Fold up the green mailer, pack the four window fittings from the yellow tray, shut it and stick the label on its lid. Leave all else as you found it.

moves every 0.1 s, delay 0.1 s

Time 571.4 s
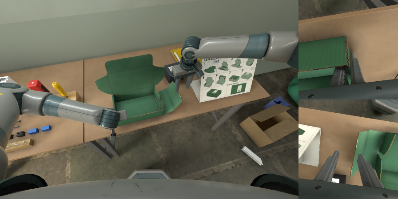C557 R548653370506600505404507473050e614559329 L453682341487587548403500474009e382597312 E500556

R500540499497500513500e511526489
R473535491495500518500
R457524488494500522500
R451510486493500526500
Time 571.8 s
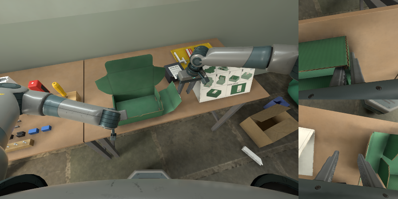C557 R548666369490599500404490474049e620567324 L453683341487587548403500474009e381597312 E500556

R452503486493501529500
R452498486493501529500
R451498486494501527500e499530491
R450497485495500519500
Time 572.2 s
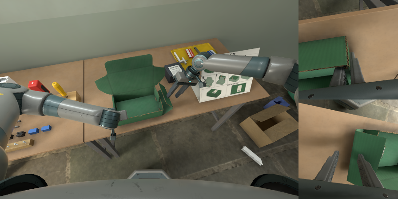C557 R532667365459591492412458476049e622577320 L453683341487587548403499474009e381597313 E500556

R451498486498500510500
R456500487502500502500
R463504488506502495500
R476510491511503488500
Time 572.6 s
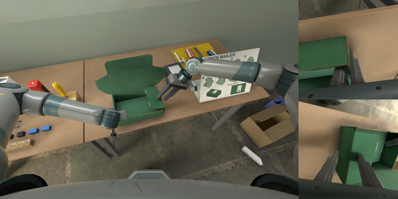C557 R516667361448585491418447477050e618583321 L453683342487587548403499474009e382597313 E500556

R488514494516505482500
R496517496521505480500
R501517497524505480500
R505517497525505482500
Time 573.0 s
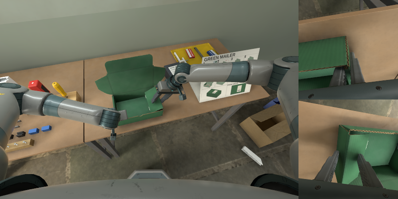C557 R512671359466593510408469474050e612580326 L453683342487587548403500474009e382597313 E500556

R507516497525504484500
R511517497525504487500e485526498
R512516498523502490500
R510512498516501494500
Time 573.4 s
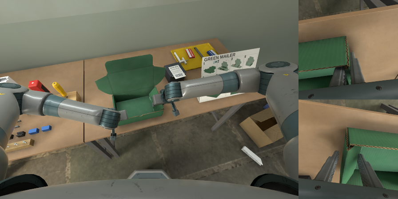C557 R514677359483591539404494473050e606586327 L453683341487587548403500474009e382597313 E500556

hold
hold
hold
hold
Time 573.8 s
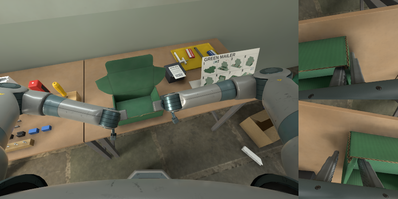C557 R515679358486587548404499473050e605591325 L453683342487587548403500474009e382597313 E500556

hold
hold
R503501499500501499460 L499500499501500500540
R503501500500501499460 L499500499501500500540
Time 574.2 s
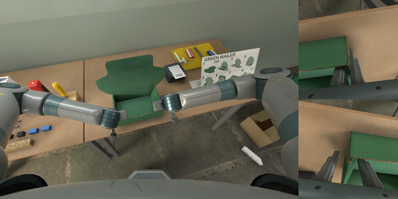C557 R515679358486587548404499473050e604591325 L453683342487587548403500474009e382597313 E500556

R503500500500501499460 L499500499500499501540
R501500499500500499480 L501499500500500500531
L501499500
R500500499
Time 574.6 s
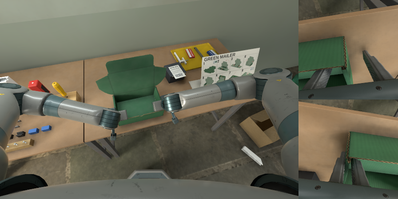C557 R516679358487587548403500474015e604592325 L453683342487587548403500474076e382597312 E500556

hold
hold
L501491494
L504473485e502492505
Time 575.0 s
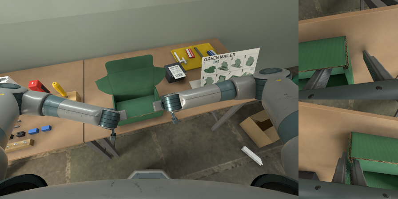C557 R516679358487587548403500474009e604592325 L453683342487587548403500475076e381597312 E500556

L507455475e503488508
L509446470e506485512
L511446473499500500500
L516449485496500498500
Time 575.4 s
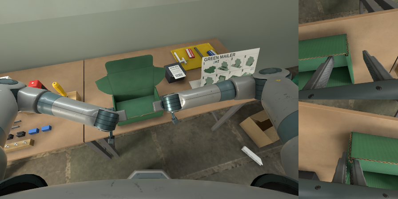C557 R516679358487587548403500474008e604592325 L455669334488587548403501475076e382594314 E500556

L522459503491500496500
L529472523486500493500
L534483538483501491500e507469517
L538488545482501490500
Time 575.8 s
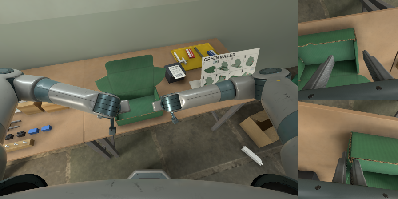C557 R516679358487587548403500474008e604592325 L463656336493592538403503475076e384587320 E500556

L542491546483501490500
L547495542485501490500
L552500537487501491500
L555503533489501492500
